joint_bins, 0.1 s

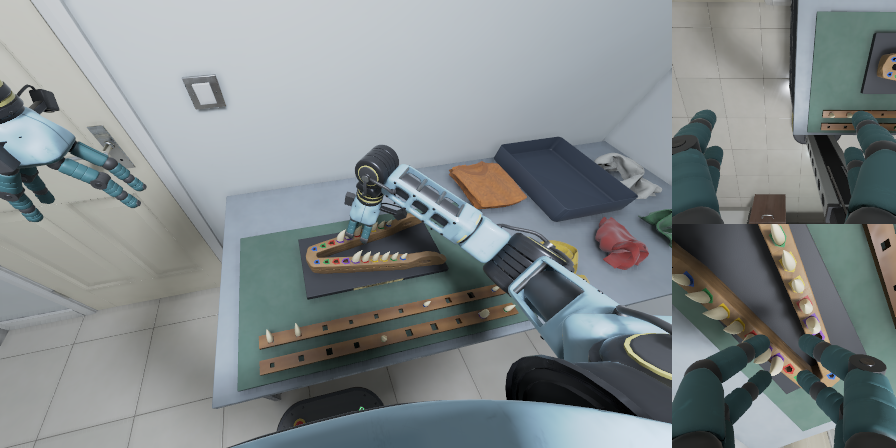R joints 43 31 -47 93 -128 99 75, 503 -161 169, 4 6 -100, -84 54 0, 24, tips 19 -20 131, 19 20 131, -19 20 131, -19 -20 131. L joints 107 60 -86 97 -79 108 -51, 469 302 430, 0 0 -100, 0 -100 0, 112, tips 19 66 131, 19 -66 131, -19 -66 131, -19 66 131. Torso joints 778. Base. Head -12 52. Camera 128 -14 711, 60 -13 -79, -21 -98 0

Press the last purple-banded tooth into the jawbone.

112 141 141 144 127 130 164 53 128 128 128 128 128 128 128 128 128 128 128 128 128 128 128 128 128 128 128 255 128 128 128 128 128 128 128 128 128 128 128 128 128 128 128 128 128 128
